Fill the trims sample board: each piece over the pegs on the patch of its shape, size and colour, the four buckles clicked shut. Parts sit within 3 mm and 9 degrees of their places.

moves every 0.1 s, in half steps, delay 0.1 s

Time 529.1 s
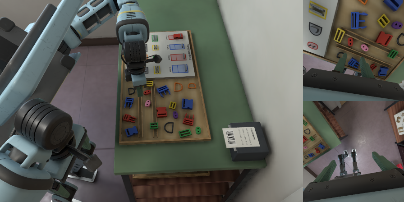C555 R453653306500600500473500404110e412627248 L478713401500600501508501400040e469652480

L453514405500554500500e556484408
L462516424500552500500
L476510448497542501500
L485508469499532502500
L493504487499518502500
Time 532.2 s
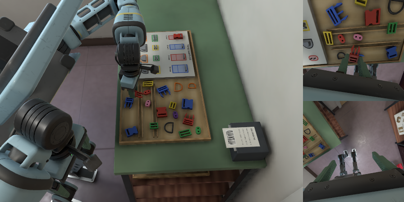C555 R453653306500600500473500404110e412627248 L480711415499600500477499403027e461657490

L535496602503490499500
L535496602502490501500
L536498603500492500500
L535500602501492498500
L535500602501492498500
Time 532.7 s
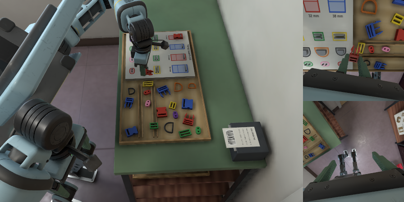C555 R453653306500600500473500404110e412628248 L489711440499600500485500401027e443664504

L536500600503490499500
L535502602502490501500
L535504602500492500500
L535506602501492498500
L536506600503490499500
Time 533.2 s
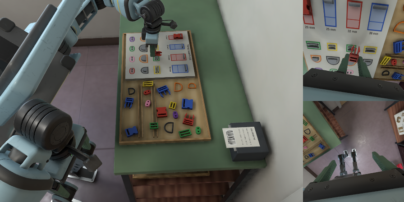C555 R453653306500600500473500404110e412628248 L499711470499600500494500400027e433669508

L536508600503490499500
L535510597501492498500
L531512588501492498500
L527512575500492500500
L520510550500492500500
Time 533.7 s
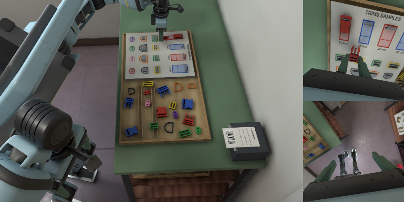C555 R453653306500600500473500404110e412628248 L507714495499600500502500400027e432670509

L511508529503492499500
L505504512
L503500504500498500500
hold
hold
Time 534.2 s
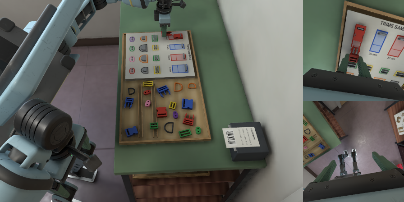C555 R453653306500600500473500404110e412628248 L508715499499600501506501400027e433669508

L501510498499500497500
L501518498500500496500
L502520501
L502516501
L507512499
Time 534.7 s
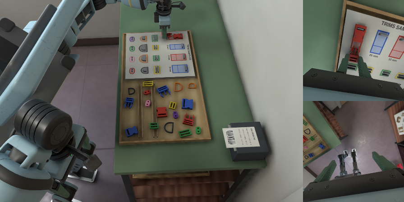C555 R453653306500600500473500404110e412628248 L508719499501600501506501400027e432670509

L512508500
L518504501
L522500501
L527500501
L529500502
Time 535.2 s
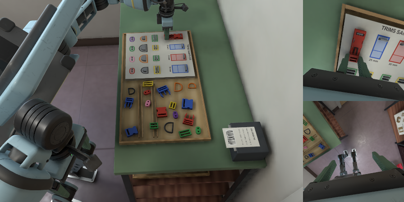C555 R453653306500600500473500404110e412628248 L513720499501600501506501400027e437669507

L522500501
L514500499500500500510
L507500499500500500509
hold
hold
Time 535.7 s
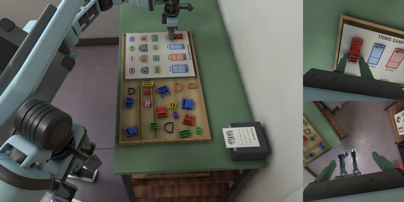C555 R453653306500600500473500404110e412628248 L517720499501600501506501400036e440668505

hold
L500494500
L500490500500504500500
L503488499500522500500
L506490501500546500540
L509494500502574501540
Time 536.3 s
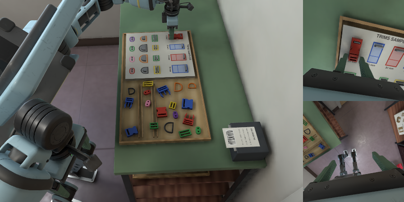C555 R453653306500600500473500404110e412628248 L517718499501600501494501400037e441668505

L512498500502594501539
L513500501502602501500
L512500502500604500500
L513500501500606500500
Re500500500 L513500501502602501500e514492492
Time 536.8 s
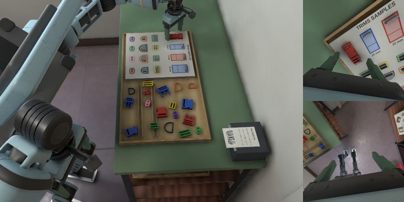C555 R453653306500600500473500404110e412628248 L521718500500600500414500449083e444668503

L509502500502584501500e511492492
L507504499500562500500e507496495
L504514500500534500500
L502518501500512500500
L500516500
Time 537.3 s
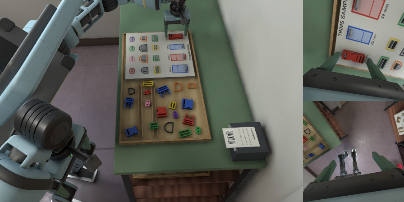C555 R453653306500600500473500404110e412628248 L523719500500600501400500494083e446667502

L500512500500500500460
L500508500500500500460
L500504500500500500460
L500502500499500502460
L500506500501500503460
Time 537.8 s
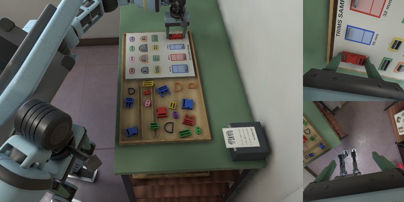C555 R453653306500600500473500404110e412628248 L523722500499600501400499494066e446668502

L502514501501500507460
L504524500499500513460
L506534501499500513500
L511542501
L512544502499500511500
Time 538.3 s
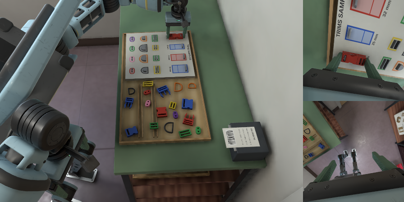C555 R452653306500600500473500404110e412628248 L523721500496600501400496494066e449667500

L510544503
hold
L501542503
L496532503500498512500
L492522502500498509500
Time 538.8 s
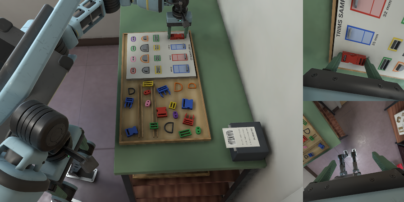C555 R452653306500600500473500404110e412628248 L524721499497600501400497495066e449667500

L490512501501500503500
L487504502501500498500
L490502501499500497500
hold
hold
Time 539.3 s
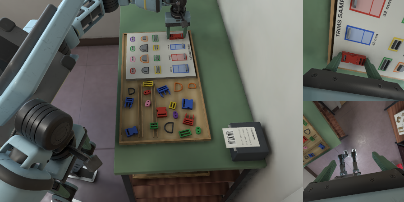C555 R453653306500600500473500404110e412628248 L523722500500600501400500494066e446668502

hold
hold
hold
L496502500499500502517
hold
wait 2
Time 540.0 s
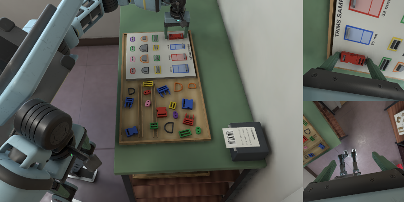C555 R453653306500600500473500404110e412628248 L522722500499600500400499494083e446668502

L502498501
L500488500
L497474494500502500500
L490464476500506500500
L482462451500514500500
L469470416500522500500
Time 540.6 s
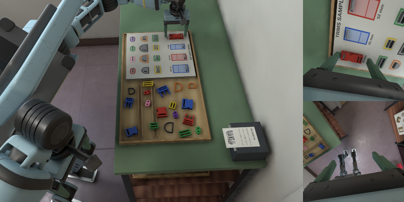C555 R453653306500600500473500404110e412628248 L521716496499600500400499498083e445667503

L459482392502528501461
L455490383500530500500
L455494381500530500500
Re498500499 L454496378499530502500e513490493
L455498376499530502500e524486486
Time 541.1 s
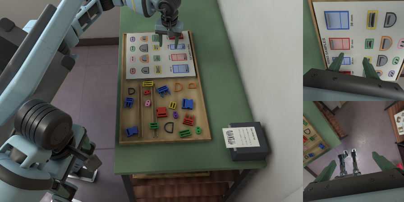C555 R453653306500600500473500404110e412628248 L511712467500600501403500523045e444666503

L454500378499530502500e531486481
L454502378499530502500
L454502378497530501500
L454504378497530501500
L456504379499530502500e561480449
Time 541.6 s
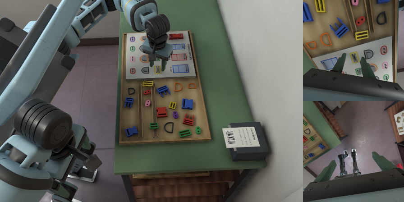C555 R453653306500600500473500404110e412628248 L498712435500600501413499549044e456663496

L457504377499530502500
L456504379500530500500
L454506378500532500500
L455508381499530502500e566482406
L455510381497530501500e559482403
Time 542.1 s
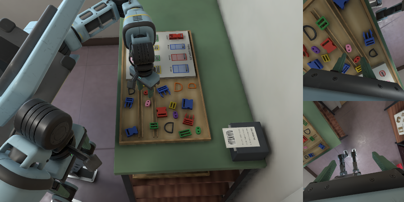C555 R453653306500600500473500404110e412628248 L487713402500600501430499572044e474658474

L457512384498530499500e553488392
L459514392500530500500e545494395
L466512410499530502500
L475512431497528501500
L485510457498526499500
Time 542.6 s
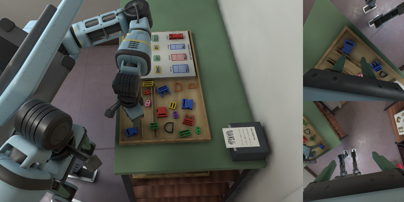C555 R453654306500600500473500404110e412628248 L476716373500600501455499589044e485657449

L492506477500520500500
L497502489
hold
hold
hold
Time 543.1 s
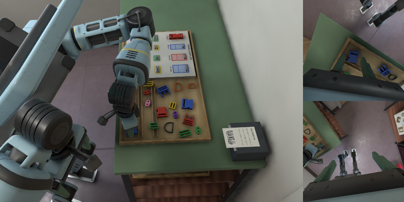C555 R453653306500600500473500404110e412628248 L475717369500600501463499593044e486657445

L499510502498502499500
L499520502
L499526502
L500528500
L498524499
L498518499
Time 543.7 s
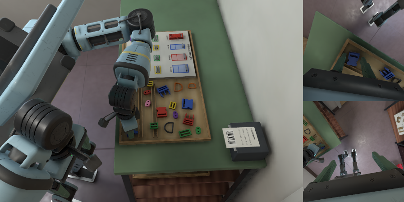C555 R453653306500600500473500404110e412628248 L474724370500600500464500593044e486661445

L500510500
L500504500500500500460
L500500500500500500460
L500500500500500500461
hold
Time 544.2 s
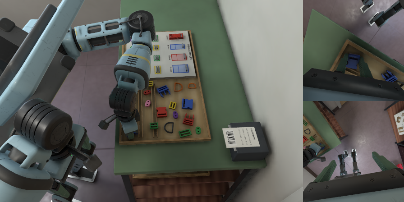C555 R453653306500600500473500404110e412628248 L474725370500600500464500593032e486662445

L500498500
L500490500
L501478503500498500500
L509464517500494500500
L518456538500486500500e488474542
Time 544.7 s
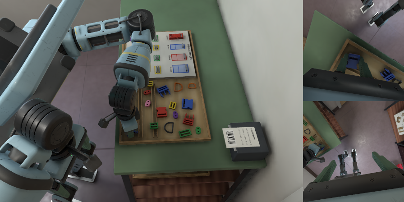C555 R453653306500600500473500404110e412628248 L476719372500600500461500592032e486660447

L534462570500466500500e475476573
L547472595500444500500e465490600
L554484613501430503500e455502610
L558486617500422500500e446506609
L558492617502418501500e443508598
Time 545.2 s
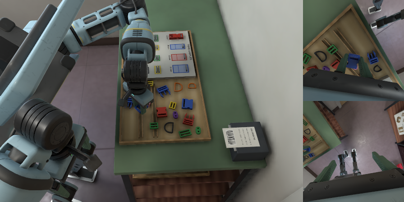C555 R453654306500600500473500404110e412628248 L489713399500600500417500555032e475657472

L558494617502418501500e441510584
L558496617500418500500e439510576
L555498618500418500500
L558498617503418499500
L558502617503418499500
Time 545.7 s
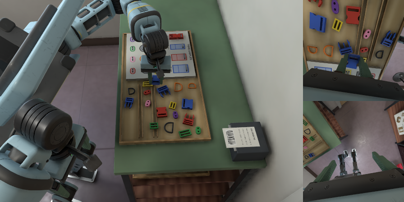C555 R453653306500600500473500404110e412628248 L502712428499600500401499489032e460661492

L560502618503420499500
L560502618500420500500
L558506617500418500500
L558508617503418499500e482504511
L557508615503418499500e493500505
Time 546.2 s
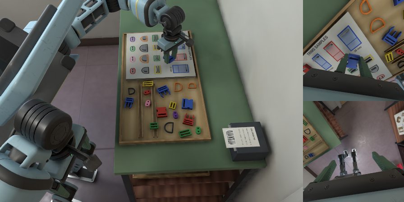C555 R453653306500600500473500404110e412628248 L519714463499600500442499418032e452664498

L557510607501420498500e501498498
L548514591501422498500
L538512572503426499500
L526510547502444501500
L517508528500464500500
